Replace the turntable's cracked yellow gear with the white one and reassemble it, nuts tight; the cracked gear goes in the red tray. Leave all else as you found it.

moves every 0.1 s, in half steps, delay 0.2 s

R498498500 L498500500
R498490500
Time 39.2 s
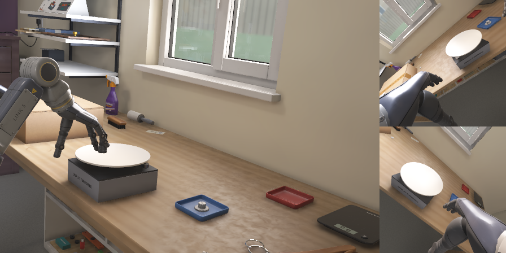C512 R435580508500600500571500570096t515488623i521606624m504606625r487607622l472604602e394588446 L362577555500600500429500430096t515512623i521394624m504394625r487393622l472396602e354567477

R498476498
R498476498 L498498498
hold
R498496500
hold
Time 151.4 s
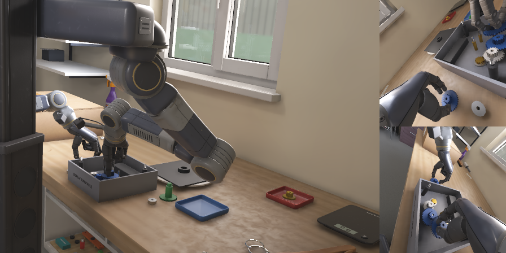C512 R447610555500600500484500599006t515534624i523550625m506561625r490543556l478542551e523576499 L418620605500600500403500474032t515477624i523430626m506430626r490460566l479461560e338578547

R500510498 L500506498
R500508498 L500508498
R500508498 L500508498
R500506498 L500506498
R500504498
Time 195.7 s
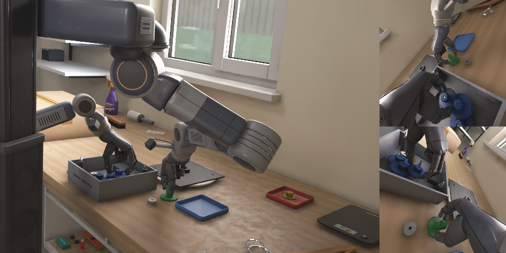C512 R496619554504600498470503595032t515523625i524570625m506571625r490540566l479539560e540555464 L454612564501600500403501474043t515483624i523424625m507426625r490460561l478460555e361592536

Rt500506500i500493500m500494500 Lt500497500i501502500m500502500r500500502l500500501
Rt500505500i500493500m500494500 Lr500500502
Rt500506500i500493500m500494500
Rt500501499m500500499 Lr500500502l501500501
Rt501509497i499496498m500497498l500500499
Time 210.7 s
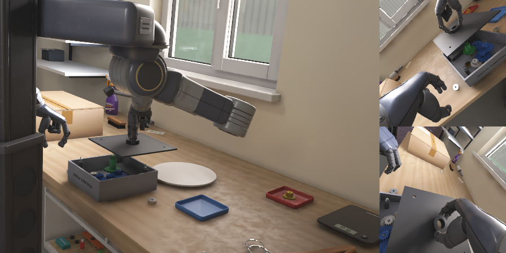C512 R460589578500600500483500598034t515523624i524572625m506572625r490543555l478542551e533549514 L395600583499600500419499441036t515479624i524427625m506428626r490460566l479461560e354595513

R469542481e482524507
R492538492e494520492
R500524498e500514490
R502510500e502506494
R500502498e502500498
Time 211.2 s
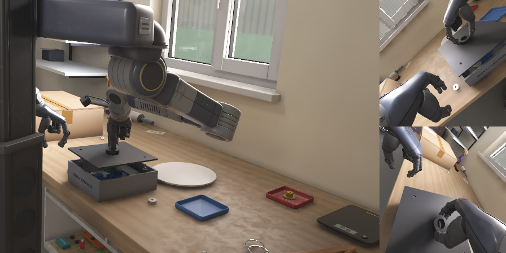C512 R447597571501600500483500599034t515523624i524572625m506572625r490543555l478542550e527555519 L395600584499600500419499441036t515479624i524427625m506428626r490460566l479461560e354595513

Re502498500
hold
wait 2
R502498498
R504498498
R504498498500498500500
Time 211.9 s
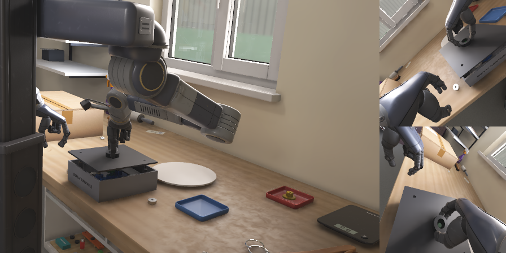C512 R448599571500600500483500599034t515523624i524572625m506572625r490543555l478542550e527556519 L395600584499600500419499441036t515479624i524427625m506428626r490460566l479461560e354595513

hold
R502502498
R500506498
R500508498
R500508498
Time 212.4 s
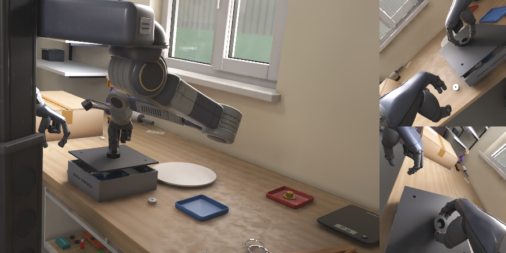C512 R448599571500600500482500598034t515523624i524572625m506572625r490543555l478542550e527556518 L395600584499600500419499441036t515479624i524427625m506428626r490460566l479461560e354595513

R500508498
R500508498
R500508498
R500508498
R500508498
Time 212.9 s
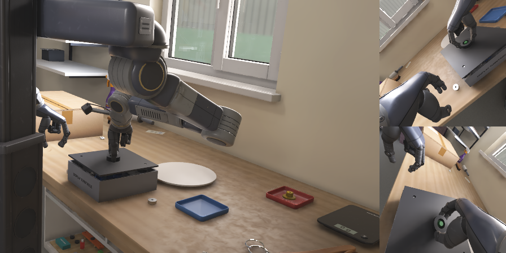C512 R448602571500600500482500598034t515523624i524572625m506572625r490543555l478542550e527557517 L395600584499600500419499441036t515479624i524427625m506428626r490460566l479461560e354595513

R500506498
R500506498t502525492
R500506498
R500504498
hold
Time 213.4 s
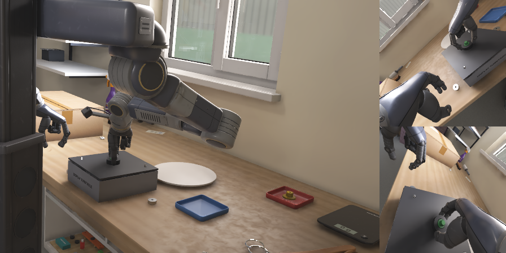C512 R448605571500600500482500598034t515523624i524572625m506572625r490543555l478542550e527559516 L395600584499600500419499441036t515479624i524427625m506428626r490460566l479461560e354595513

hold
Le482496503
Le454486506
Le434476507
Le428468509
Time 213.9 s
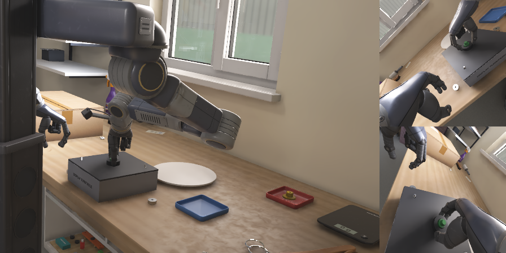C512 R448606571500600500482500598034t515523624i524572625m506571625r490543555l478542550e527559516 L395600583499600500419499441036t515479624i524427625m506428626r490460566l479461560e353594513

Le426462511
Le425456515
Le429450517
Le433446519
Le435440521
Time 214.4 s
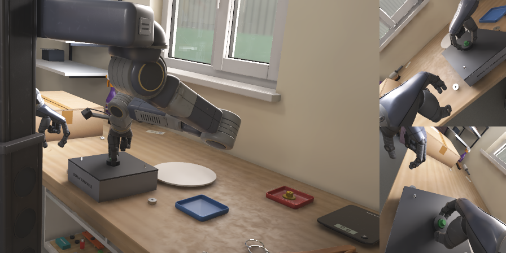C512 R448606571500600500482500598034t515523624i524572625m506571625r490543555l478542550e527559516 L395600583499600500419499441036t515479624i524427625m506428626r490460566l479461560e333585516

Le439436524
Le445432526
Le451430528
Le457426530
Le463422531
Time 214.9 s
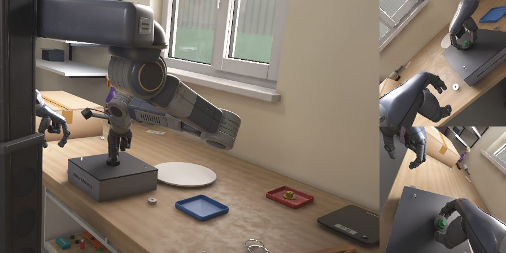C512 R448606571500600500482500598034t515523624i524572625m506571625r490543555l478542550e527559516 L395600583499600500419499441036t515479624i524427625m506428626r490460566l479461560e316568522

Le473430529
hold
hold
Rt501522495i498487497m500490497 L516514503500498500500t500503500i500498500m500497500
Rt500509498i499495499m500496499 L532534507502494500500t500504500i500496500m500496500
